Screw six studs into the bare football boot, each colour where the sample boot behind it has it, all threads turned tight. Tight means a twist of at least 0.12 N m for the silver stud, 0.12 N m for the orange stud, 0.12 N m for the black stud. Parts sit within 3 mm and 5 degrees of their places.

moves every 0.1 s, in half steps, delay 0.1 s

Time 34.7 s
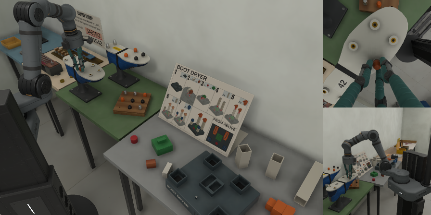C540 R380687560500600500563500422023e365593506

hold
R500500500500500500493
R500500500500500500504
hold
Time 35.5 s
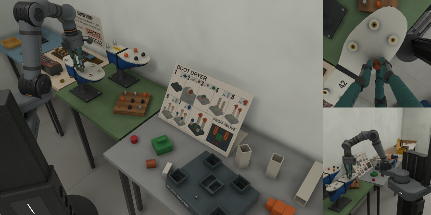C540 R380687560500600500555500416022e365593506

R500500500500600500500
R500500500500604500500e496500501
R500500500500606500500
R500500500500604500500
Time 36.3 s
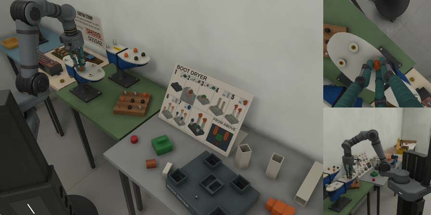C540 R380687560500600500419500441022e361592508

R500500500500606498500
R500500500500606500500
R500500498500606500500
R500500498500606498500
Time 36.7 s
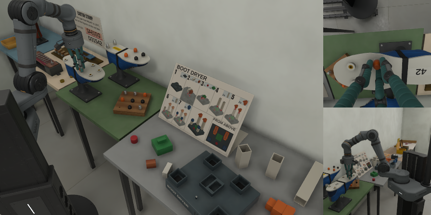C540 R380687560500600500401500517022e359592509

R500500498500604498500
R500500498500606500500
R500500498500606500500
R500500498500604498500
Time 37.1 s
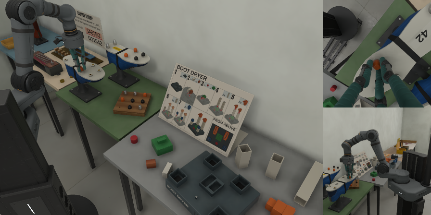C540 R380688560500600500443500582022e356592511

R500500498500604498500
R500500498500606500500
R500500498500606498500e493500504
R500500498500606498500
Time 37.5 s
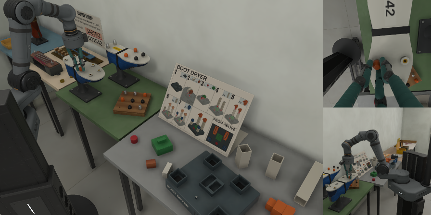C540 R380688560500600500518500598022e353592512

R500500498500606500500
R500500498500606500500
R498500498500602500500
R498500498500576500500
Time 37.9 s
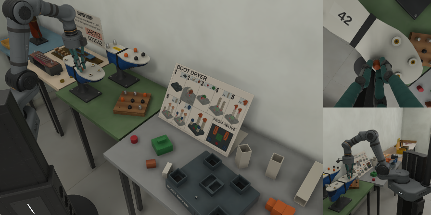C540 R380688560500600500583500555022e351592513

R498500498500548500500
R498500498498538500500
R498500498498536500500
R498500498500534500500
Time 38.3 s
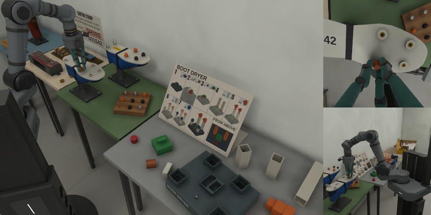C540 R380688560500600500599500514022e350593514

R498500498500538500500
R498500498500564500500
R498500498500588500500
R498500498500584500500
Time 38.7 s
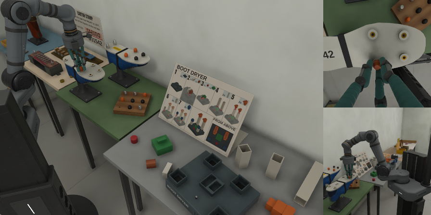C540 R380688560500600500598500479022e348593514

R498500498500564500510
R498500498498536500508
hold
hold
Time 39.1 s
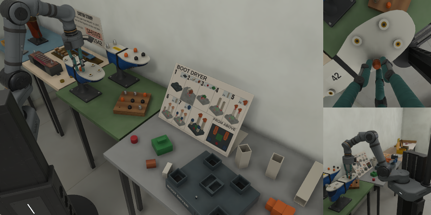C540 R380688559500600500577500436029e347594515

hold
hold
R500500500502462500500
R500500500500426500500
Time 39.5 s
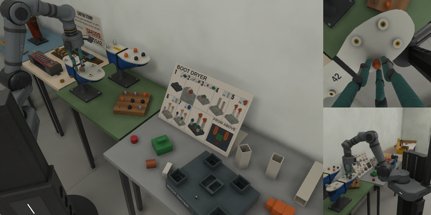C540 R380688560500600500576500435030e347594516

R502500500500404500500
R502500500500396500500
R500500500500392502500
R498500500500392502500
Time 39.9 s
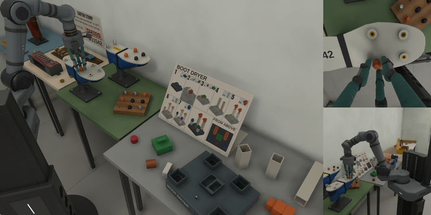C540 R380688560500600500600500496030e348593514

R500500500500392500500e516496491
R500500500500392500500
R502500500500390502500
R500500500500390502500
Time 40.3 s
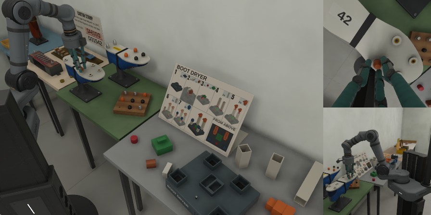C540 R380688560501600500571500570030e351592513

R500500500500390502500
R500500500500392502500
R500500500500392500500
R500500502500392500500
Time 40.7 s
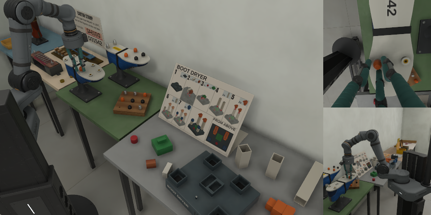C540 R380688560500600500497500600030e354592511

R500500500500392502500
R500500500498392502500
R500500500500392500500
R500500500500392500500
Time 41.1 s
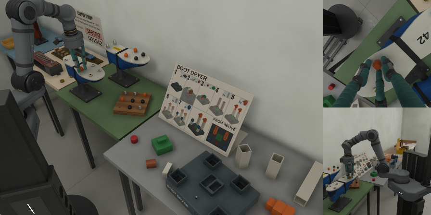C540 R380688560500600500425500566030e357592510

R500500500500392502500
R500500500498390502500
R502500500498392500500
R500500500500392500500
